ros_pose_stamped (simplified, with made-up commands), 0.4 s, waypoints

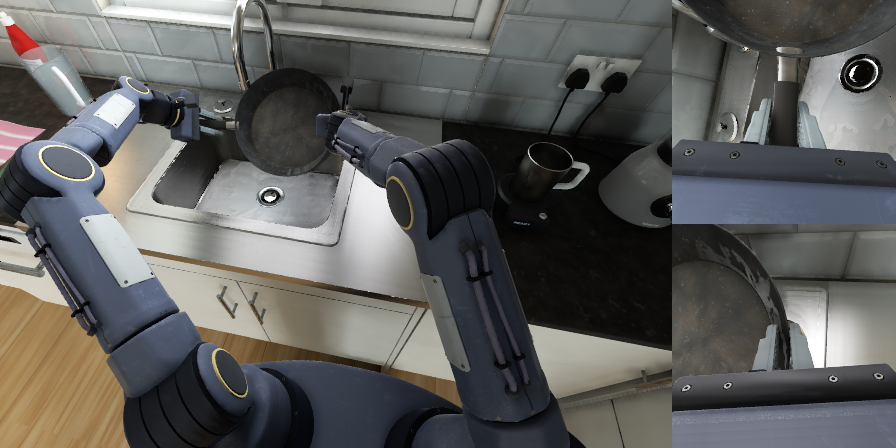R 724 147 114, 83 20 -51, 22 -98 -4, 12. L 680 468 81, 61 -37 -70, -78 -17 -60, 26. Camera 46 18 629, 57 11 -81, 20 -98 0
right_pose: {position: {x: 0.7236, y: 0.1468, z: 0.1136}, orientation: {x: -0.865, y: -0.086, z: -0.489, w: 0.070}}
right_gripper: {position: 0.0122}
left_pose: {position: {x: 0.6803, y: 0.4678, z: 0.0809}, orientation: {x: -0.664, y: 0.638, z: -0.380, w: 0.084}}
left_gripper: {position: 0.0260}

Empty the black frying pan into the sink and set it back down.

right_pose: {position: {x: 0.7217, y: 0.1310, z: 0.0936}, orientation: {x: -0.927, y: -0.101, z: -0.353, w: 0.081}}
right_gripper: {position: 0.0000}
left_pose: {position: {x: 0.6588, y: 0.4480, z: 0.0759}, orientation: {x: -0.724, y: 0.632, z: -0.278, w: -0.006}}
left_gripper: {position: 0.0006}
